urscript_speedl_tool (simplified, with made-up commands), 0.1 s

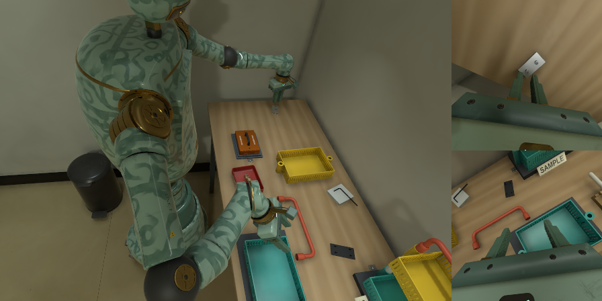R 225 720 343, 63 77 -13, -19 -1 -98, 69. L 324 803 1137, 1 100 -2, -91 0 -42, 17. Base. Camera 861, 5 73 68, 100 -7 0

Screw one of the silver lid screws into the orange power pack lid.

right: speedl(in_tool([0.000, 0.000, 0.000, 0.00, 0.00, 0.00]), a=5)
right: rq_move(95)
left: speedl(in_tool([0.005, 0.003, 0.075, 0.00, 0.00, 0.00]), a=5)
left: rq_move(216)
set_base([0.000, 0.000, 0.00])
